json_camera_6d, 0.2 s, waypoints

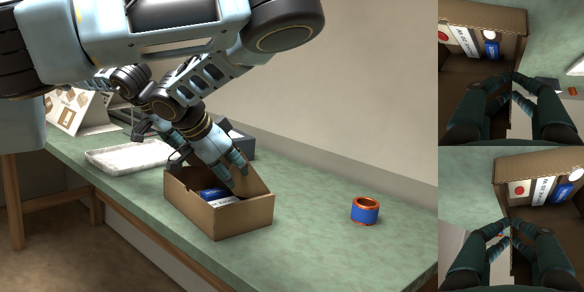R 31 58 844, 50 65 57, -46 -36 81, 0, tips 19 -7 132, 19 8 132, -19 7 131, -19 -8 131. L -75 -2 1004, 50 65 57, -61 -21 77, 0, tips 18 7 130, 19 -6 131, -19 -7 131, -19 6 130. Base. Camera 454, 4 -95 -32
{"right": {"position": [0.031, 0.058, 0.844], "rotation": [-0.738, 0.665, -0.117, -0.456, -0.365, 0.812], "gripper": 0.000, "thumb": [0.019, -0.007, 0.132], "index": [0.019, 0.008, 0.132], "middle": [-0.019, 0.007, 0.131], "ring": [-0.019, -0.008, 0.131]}, "left": {"position": [-0.075, -0.002, 1.004], "rotation": [-0.621, 0.728, -0.291, -0.606, -0.211, 0.767], "gripper": 0.000, "thumb": [0.018, 0.007, 0.130], "index": [0.019, -0.006, 0.131], "middle": [-0.019, -0.007, 0.131], "ring": [-0.019, 0.006, 0.130]}, "base": [0.000, 0.000, 0.000]}

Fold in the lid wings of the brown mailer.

{"right": {"position": [0.031, 0.057, 0.844], "rotation": [-0.737, 0.665, -0.117, -0.456, -0.363, 0.812], "gripper": 0.004, "thumb": [0.019, -0.011, 0.132], "index": [0.019, 0.012, 0.132], "middle": [-0.019, 0.012, 0.131], "ring": [-0.019, -0.011, 0.131]}, "left": {"position": [-0.075, -0.001, 1.004], "rotation": [-0.625, 0.726, -0.288, -0.604, -0.215, 0.768], "gripper": 0.000, "thumb": [0.018, -0.007, 0.123], "index": [0.019, 0.014, 0.119], "middle": [-0.019, 0.014, 0.119], "ring": [-0.019, -0.014, 0.119]}, "base": [0.000, 0.000, 0.000]}
